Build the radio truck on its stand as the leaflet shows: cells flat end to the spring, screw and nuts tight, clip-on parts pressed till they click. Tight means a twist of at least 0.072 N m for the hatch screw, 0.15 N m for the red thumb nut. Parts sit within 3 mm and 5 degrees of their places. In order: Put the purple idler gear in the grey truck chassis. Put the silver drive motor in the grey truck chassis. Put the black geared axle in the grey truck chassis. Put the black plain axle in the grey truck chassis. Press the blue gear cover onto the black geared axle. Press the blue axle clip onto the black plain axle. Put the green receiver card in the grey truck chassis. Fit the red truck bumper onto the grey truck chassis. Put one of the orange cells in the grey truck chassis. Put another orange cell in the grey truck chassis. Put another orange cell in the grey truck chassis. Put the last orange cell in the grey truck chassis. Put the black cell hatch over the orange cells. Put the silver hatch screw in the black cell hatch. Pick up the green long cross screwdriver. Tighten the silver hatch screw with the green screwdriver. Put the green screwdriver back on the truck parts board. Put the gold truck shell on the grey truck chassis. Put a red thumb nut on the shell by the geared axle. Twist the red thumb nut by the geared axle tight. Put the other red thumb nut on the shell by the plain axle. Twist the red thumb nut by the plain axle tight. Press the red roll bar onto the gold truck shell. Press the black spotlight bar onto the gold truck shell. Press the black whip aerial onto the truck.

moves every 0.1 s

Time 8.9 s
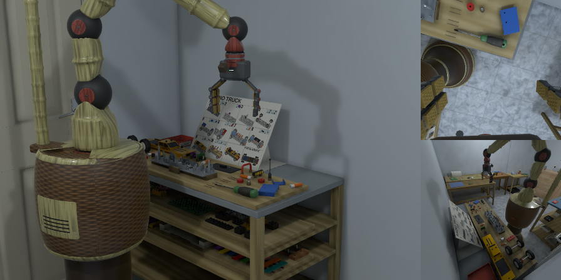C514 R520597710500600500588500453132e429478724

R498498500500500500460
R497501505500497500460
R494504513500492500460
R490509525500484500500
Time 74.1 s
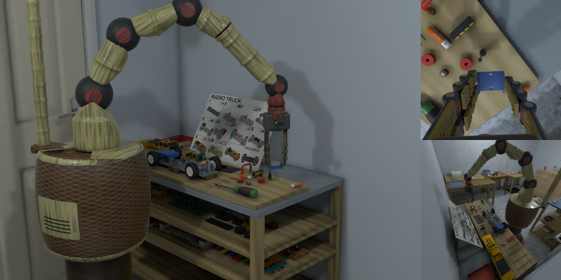C514 R558647753501600500599499512043e477510741

R460469514500489501500
R452481517500487501500
R448490518500486501500
R447493518500485501500
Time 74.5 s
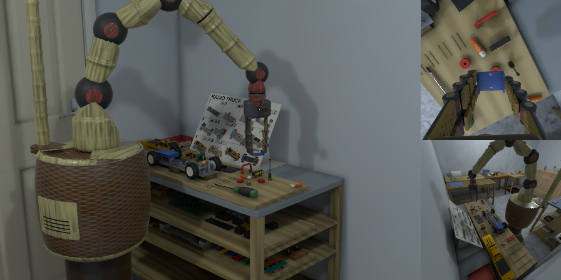C514 R543638758501600500597499526043e462499743

R447495518500485501500
R447495519500485501500
R447495519500486501500
R447495518500486501500
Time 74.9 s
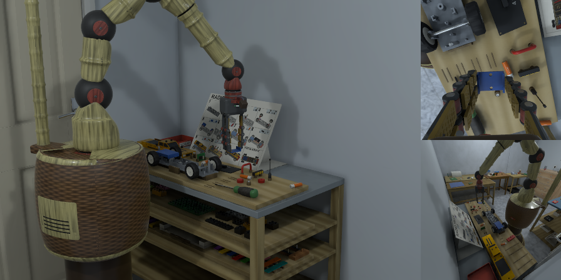C514 R521637766501600500589499546043e449491745

R447497518500486501500
R449502518501486501500
R454515516501487502500
R463527513501489502500
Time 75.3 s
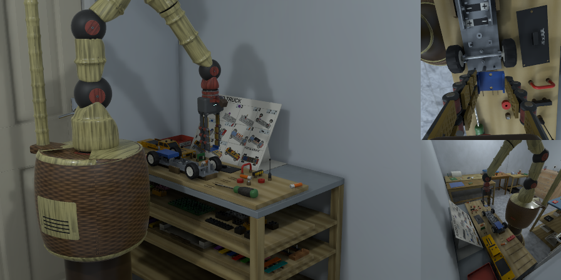C514 R498638775500600500577500564043e438488747

R477531508500493501500
R489527503
R497515500
hold
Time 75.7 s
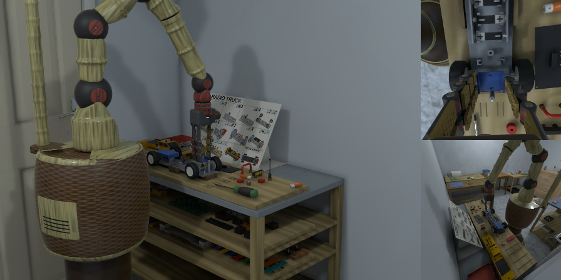C514 R492650777499600499573501569043e442492751

hold
hold
R499505500
R499511500500501501500
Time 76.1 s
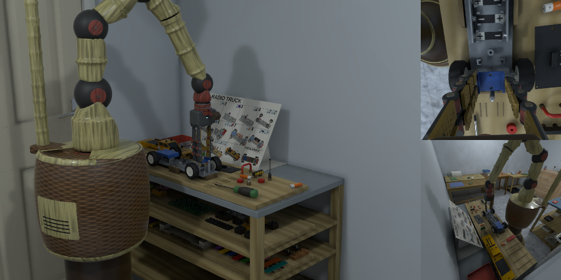C514 R492649777500600500573501569043e442493751

R499513500
R499510500
R499505499
hold
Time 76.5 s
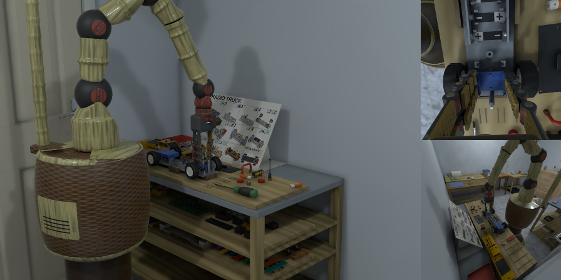C514 R492654777498600499573502568043e446495753

hold
R498503499
R498506499
R498509499
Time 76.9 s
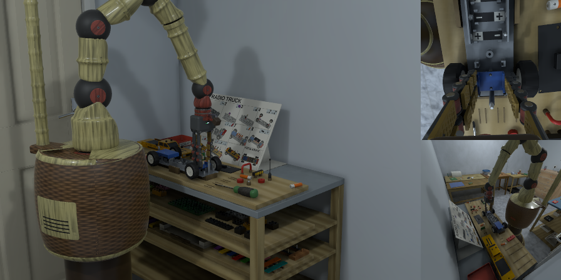C514 R492655777499600500573501568043e446495753

R498512499
hold
hold
R498508499
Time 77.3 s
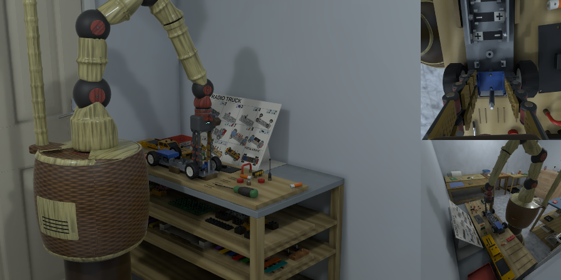C514 R492655777499600499573501568043e446496753

R498504499
R498501499
R498497499
hold
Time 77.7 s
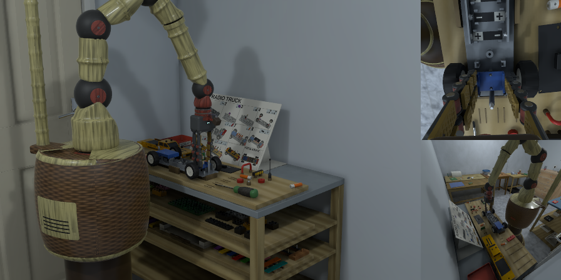C514 R492655777499600499573501568043e445495753

hold
R499497499501500500500
hold
R499498499
